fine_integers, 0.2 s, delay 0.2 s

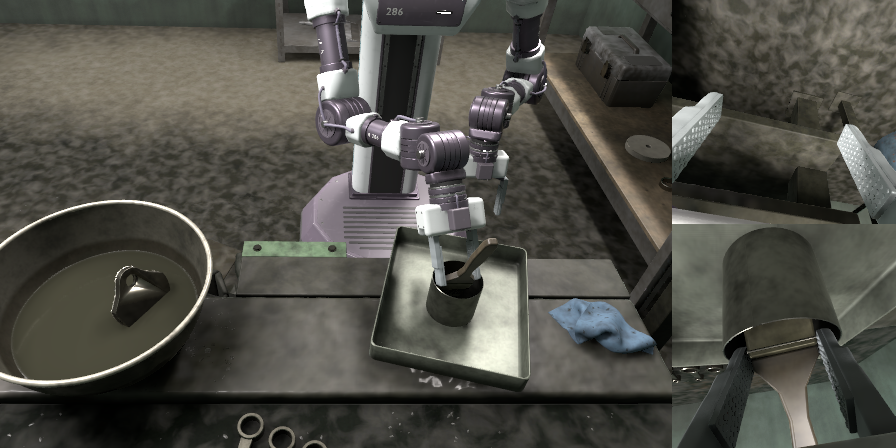R 629 39 650, 62 16 -77, -25 97 0, 54. L 315 153 540, 26 0 -97, 0 100 0, 104. Camera 1226 -203 1348, -73 3 -69, 1 100 3
62886,3894,65020,-3045,24309,1075,5445,31476,15316,54049,28,28831,25,10400

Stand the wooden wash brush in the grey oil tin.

62869,3909,65025,-3045,24307,1075,6945,31472,15321,54047,28,28829,28,10400
